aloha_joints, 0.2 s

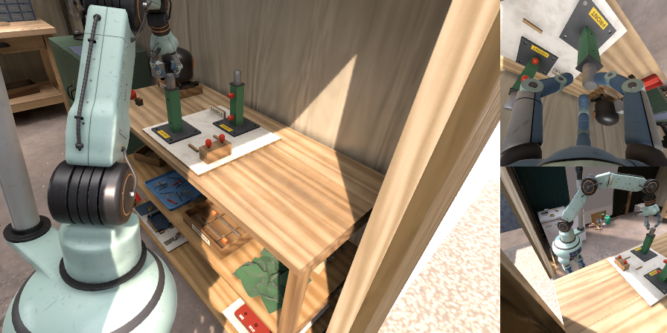R joints -37 28 67 -9 62 -46, 530 367 277, 28 13 -95, 7 99 16, 37, tips 0 -27 146, 23 13 146, -23 13 146. Torso joints 273. Base. Camera -240 -460 630, 70 43 -57, 55 -84 5
[-0.643, 0.489, 1.161, -0.160, 1.076, -0.797, 0.26, 0.000, -0.027, 0.146, 0.023, 0.013, 0.146, -0.023, 0.013, 0.146, 0.273, 0.000, 0.000, 0.000]

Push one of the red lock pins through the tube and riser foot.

[-0.595, 0.409, 1.308, -0.127, 1.054, -0.856, 0.23, 0.000, -0.028, 0.147, 0.024, 0.014, 0.147, -0.024, 0.014, 0.147, 0.273, 0.000, 0.000, 0.000]
